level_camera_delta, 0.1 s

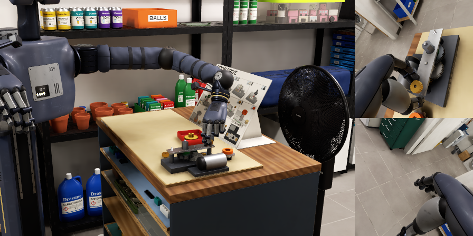R -373 285 910, 0 100 0, 82 0 -57, 96, tips 15 -12 123, 21 106 124, 4 106 125, -13 107 122, -28 104 102. L 116 497 1375, 1 100 2, 36 -2 93, 31, tips 15 -24 124, 24 -70 125, 7 -70 125, -10 -41 64, -21 -39 58. Base. Camera 590, 0 29 96, 100 0 0

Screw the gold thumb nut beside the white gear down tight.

R500500499 L499499499498453500501t500500500i500500500m500500500r500500502l500500501 B500500500
